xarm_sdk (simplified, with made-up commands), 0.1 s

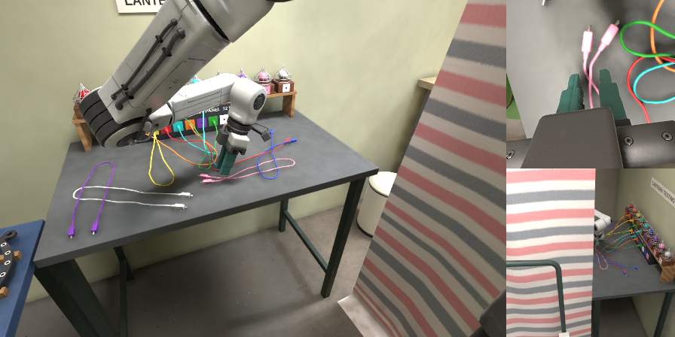R 602 12 867, 1 37 -93, 100 0 0, 22. Base. Camera -33 187 1309, 76 -33 -56, -39 -92 1
arm.set_servo_cartesian([602.1, 12.2, 866.7, 179.7, -21.7, 89.9])
arm.set_gripper_position(199)
base.move(0.0, 0.0, 0.0)

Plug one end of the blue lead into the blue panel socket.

arm.set_servo_cartesian([613.0, -9.8, 889.0, 179.7, -22.2, 75.9])
